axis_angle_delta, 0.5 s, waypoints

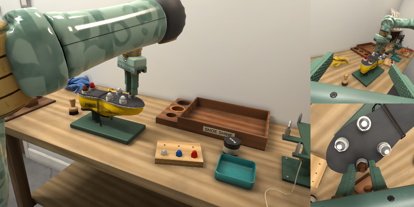R 580 -58 919, 1 1 -100, 32 95 1, 27. L 348 336 1055, 75 -65 -7, -65 -76 -1, 110. Base. Camera -1 -551 1189, 76 52 -38, 57 -82 3

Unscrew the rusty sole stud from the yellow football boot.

right position: 0.0 -0.1 -0.1; rotation: 0.00 0.01 -1.00 49.1
left position: 0.0 0.0 0.0
base: 0.0 0.0 0.0
